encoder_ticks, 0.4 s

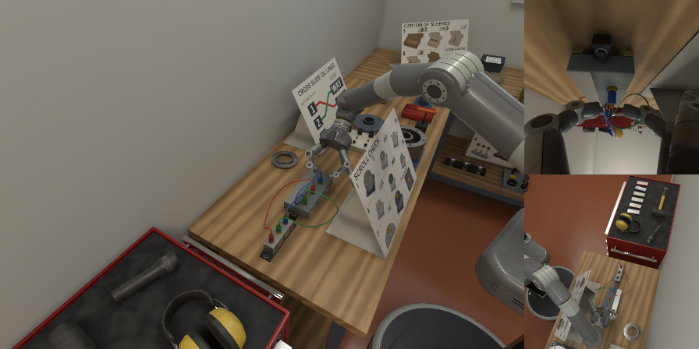R joints -6 59 -20 73 -91 -102 -20, 668 114 82, -22 68 -70, -95 -32 -1, 32, tips 0 -29 158, 30 120 161, 0 27 160, -30 124 158. Torso joints 787. Camera 156 743 783, 61 -44 -66, -61 -79 -4
1984,2721,1818,2874,1011,883,1823,32,0,-29,158,30,120,161,0,27,160,-30,124,158,787

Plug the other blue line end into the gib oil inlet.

1977,2639,1790,2870,985,876,1929,40,0,-33,158,30,124,158,0,31,160,-30,124,158,787
